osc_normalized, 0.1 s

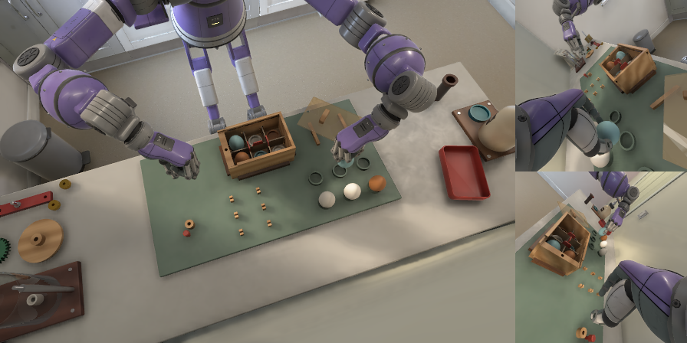R 566 -205 168, 29 -11 -95, 34 94 0, 17, tips 15 24 124, 15 69 126, 6 43 74, -10 40 66. L 627 207 118, 18 0 -98, 0 100 0, 19, tips 16 -23 124, 15 -70 125, 7 -44 66, -10 -41 58. Base. Camera 888 -88 825, -38 8 -92, 30 95 -4

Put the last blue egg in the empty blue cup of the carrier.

[0.000, 0.000, 0.000, 0.000, 0.000, 0.000, 0.64, 0.000, 0.000, 0.000, 0.000, 0.000, 0.000, 0.000, 0.000, 0.000, 0.000, 0.000, 0.000, -0.043, -0.071, 0.074, 0.000, 0.000, 0.000, 0.91, 0.000, 0.000, 0.000, 0.000, 0.000, 0.000, 0.000, 0.000, 0.000, 0.000, 0.000, 0.000, 0.000, 0.000, 0.000]
